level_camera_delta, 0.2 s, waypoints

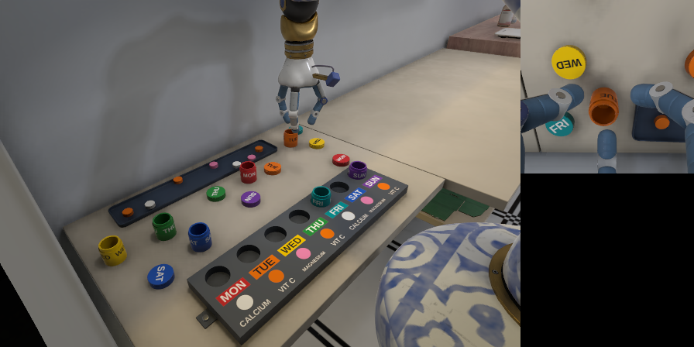R 74 320 692, 1 100 -1, -97 1 -23, 46, tips 0 -31 147, 26 16 147, -27 15 147. Base. Camera 395, -3 56 83, 100 5 0

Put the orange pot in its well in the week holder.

R485507521501500501501t500500500i500500500m500500500 B500500500
